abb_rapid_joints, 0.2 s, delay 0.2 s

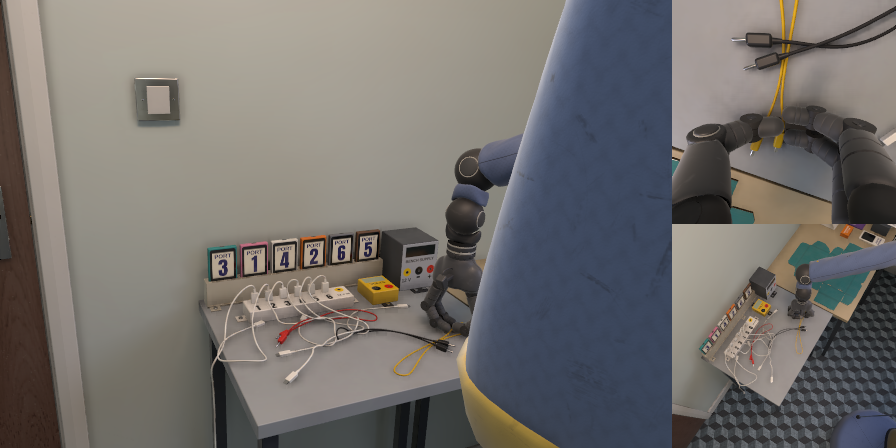R joints 37 60 -59 77 -67 -19 93, 653 -621 0, 0 0 -100, 100 6 0, 0, tips 0 -12 156, 15 7 158, -15 11 158. Torso joints 937. Base. Camera 47 349 602, 67 -67 -31, -70 -72 4
MoveAbsJ [36.5,60.4,-59.0,77.4,-66.8,-19.2,92.7], vmax, fine, tool0;
g_MoveTo 0.0;
Set_thumb [0.0,-11.8,155.7];
Set_index [15.2,7.2,158.0];
Set_middle [-15.2,10.6,158.3];
Set_torso [936.6];
Set_base [0.0,0.0,0.0];

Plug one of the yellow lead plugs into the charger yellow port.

MoveAbsJ [36.4,60.2,-59.0,76.5,-66.5,-18.8,92.0], vmax, fine, tool0;
Set_thumb [0.0,-3.1,151.8];
Set_index [15.2,1.3,154.6];
Set_middle [-15.2,0.9,154.8];
